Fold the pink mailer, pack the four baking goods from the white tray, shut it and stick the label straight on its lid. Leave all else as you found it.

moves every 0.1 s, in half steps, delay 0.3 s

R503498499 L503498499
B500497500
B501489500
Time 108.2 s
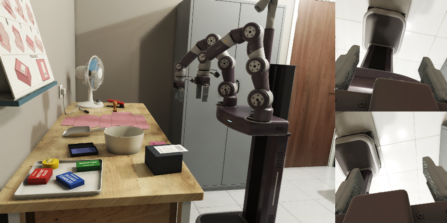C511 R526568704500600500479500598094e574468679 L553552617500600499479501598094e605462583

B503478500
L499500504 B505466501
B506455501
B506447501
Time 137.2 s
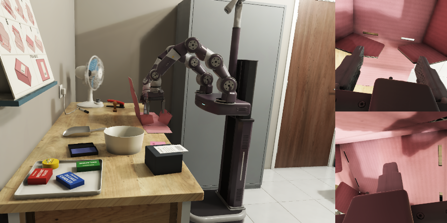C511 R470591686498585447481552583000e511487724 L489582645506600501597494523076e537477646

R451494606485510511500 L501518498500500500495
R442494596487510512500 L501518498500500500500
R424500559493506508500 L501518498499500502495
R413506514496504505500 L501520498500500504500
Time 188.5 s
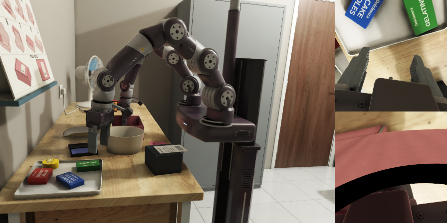C511 R444597624493600499479500598013e480478616 L448575459490599506531497595066e506475483

L466554476499524508500
L488520491498510506500
hold
hold
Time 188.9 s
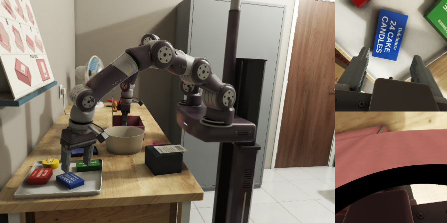C511 R444597624493600498479500598013e481478616 L435589448485598513564499577066e495497471

hold
hold
L484518515
L470536527
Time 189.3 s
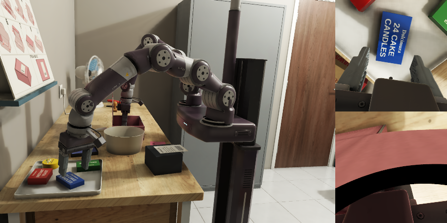C511 R444597624493600498479500598013e480479616 L434589448484598513565501576066e496497471

L476548523
L492544510
L503528503
hold
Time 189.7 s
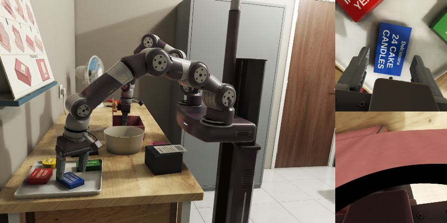C511 R444597624493600498479500598013e480479616 L430594451484598513565501576066e493501472

L502500501
hold
L502498501500500500496
hold
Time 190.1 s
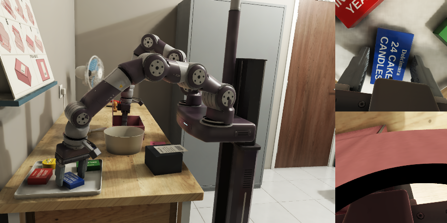C511 R444597624493600498479500598013e480479616 L430599452484598513565501576066e491505472

L502498501499500502496
hold
L502498501500500500496
hold
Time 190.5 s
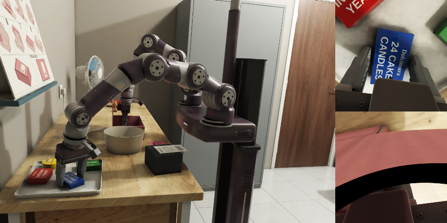C511 R444597624493600498479500598013e480479616 L430599451484598513565501576057e491505472

L502498501500500500496
hold
L502498501500500500496
hold
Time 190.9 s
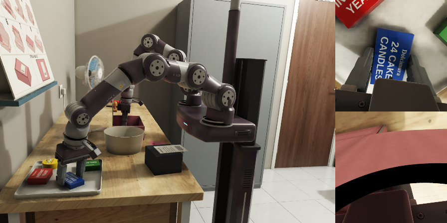C511 R444597624493600498479500598013e480479616 L430599451483598513565501576050e491505472

L502492501
L503460503500500500496
L506426513500498500500
L520412544500490500500
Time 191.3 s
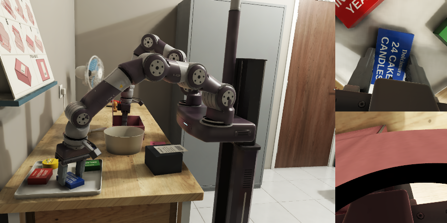C511 R444597624493600498479500598013e481479616 L430599451483598513565501576049e491504472

L535418577500480500500
L543424600503476499500
L546428605503476499500
L549440608503478499500
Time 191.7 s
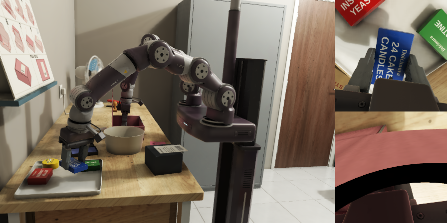C511 R444597624493600498479500598013e480479616 L433584459482598511559502581048e497489479

L549452613503478499500
L551470618503480497500
L553482621503482497500
L554490623503482499500
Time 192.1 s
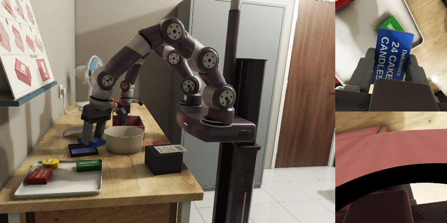C511 R444597624493600498479500598013e480479616 L443571481480598508544502590048e508472493

L554490623503482499500
L554490623503482499500
L553490621503484499500
L554490621503484499500
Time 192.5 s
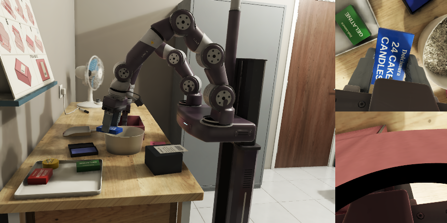C511 R444597624493600498479500598013e480479616 L452569503479598506533501594048e514466503

L550490622503482499500
L536494625503480499500
L520498627503476499500
L496504629503474499500
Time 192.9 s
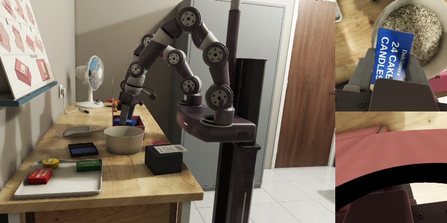C511 R444597624493600498479500598013e480479616 L463567528478598503521501598048e523461514

L477508628503472499500
L467510626504470500500
L467510626504468501500
L470520617502472501500
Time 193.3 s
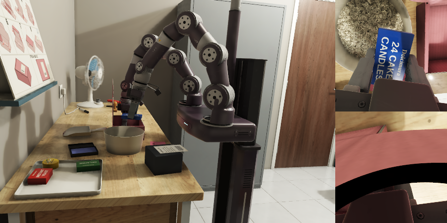C511 R444597624493600498479500598013e480479616 L464567557479598499501502600048e521465530

L474536603502476501500
L480562563504484501500
L491586524
L497598503
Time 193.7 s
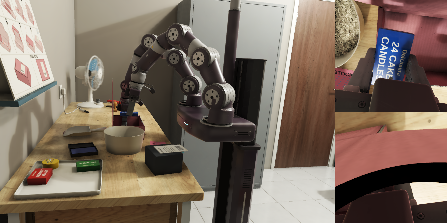C511 R444597624493600498479500598013e480479616 L459570578480598495483502599048e515473542

L496596499
L499582497
L501564498
L501536498
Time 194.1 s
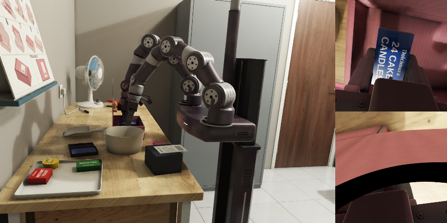C511 R444597624493600498479500598013e480478616 L456590584480598495478500598048e507488551

hold
hold
L503498499
hold
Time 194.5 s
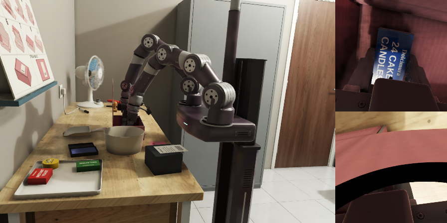C511 R444597624493600498479500598013e481478616 L456599584479598496478500598048e505493553

hold
L503498499500500500515
hold
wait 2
L502476501
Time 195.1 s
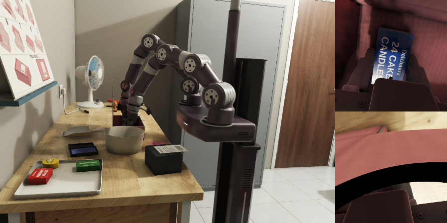C511 R444597624493600498479500598013e480478616 L456599584479598495478500598063e505493553

L503434503
L506400500
L511390494
L518400468
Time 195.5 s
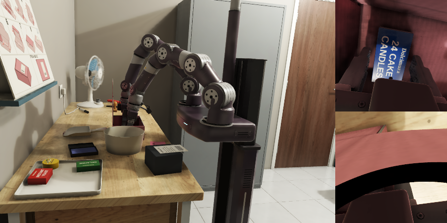C511 R444597624493600498479500598013e481478616 L456596584479598495478500598063e505492553

L525420435499498497500
L531446403500496496500
L534466382500494496500
L536480370500494496500
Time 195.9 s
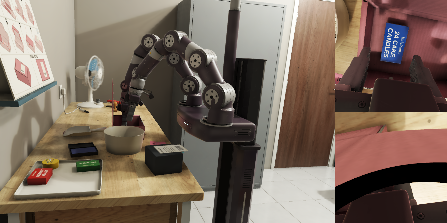C511 R444597624493600498479500598013e480479616 L459574578479598496478500598063e514476544

L537484369500494496500
L526490369500492496500
L505498369500492496500
L478510372
